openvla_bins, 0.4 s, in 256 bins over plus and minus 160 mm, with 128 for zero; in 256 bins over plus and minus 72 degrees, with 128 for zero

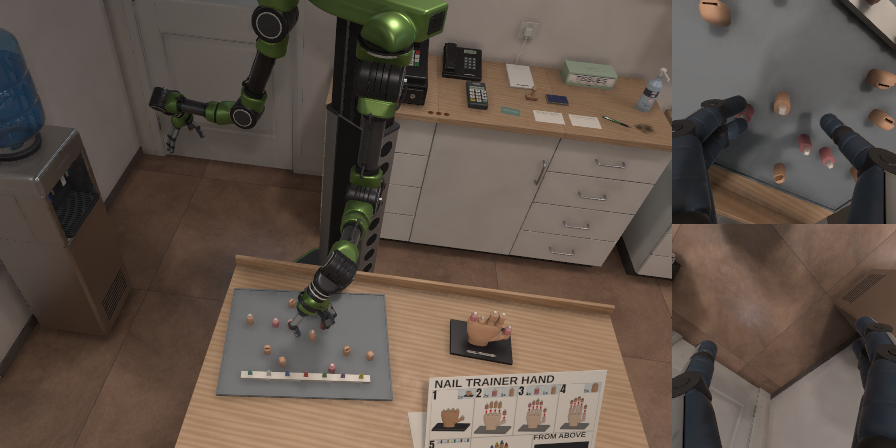R -610 -336 2136, -6 70 71, -72 46 -51, 126, tips 0 -75 146, 12 74 147, -12 74 147. L -67 289 1471, -6 70 71, -89 29 -35, 69, tips 0 44 146, 12 -42 146, -12 -42 146. Base. Camera 2182, 6 -70 -71

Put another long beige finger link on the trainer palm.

128 128 128 128 128 128 255 128 128 128 128 128 128 128 128 128 127 135 135 127 128 129 91 128 118 128 128 138 129 128 138 129 128 128 128
